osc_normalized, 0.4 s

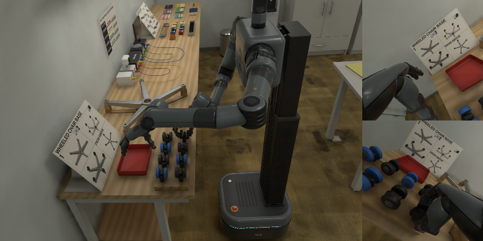R 423 82 53, -1 8 -100, 100 -7 -1, 45, tips 17 16 123, 26 77 125, 6 77 125, -13 40 60. L 594 379 245, 0 0 -100, -100 0 0, 96, tips 17 13 122, 29 -106 123, 6 -107 125, -18 -107 121. Base. Camera 338 1257 1032, 6 -80 -60, -100 -1 -9

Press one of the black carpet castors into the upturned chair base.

[0.003, -0.114, 0.467, -0.004, 0.001, -0.001, 0.37, 0.000, 0.000, 0.000, 0.000, 0.000, 0.000, 0.000, 0.000, 0.000, -0.001, 0.009, -0.016, 0.000, 0.000, 0.000, 0.000, 0.000, 0.000, -1.00, 0.000, 0.000, 0.000, 0.000, 0.000, 0.000, 0.000, 0.000, 0.000, 0.000, 0.000, 0.000, 0.000, 0.000, 0.000]
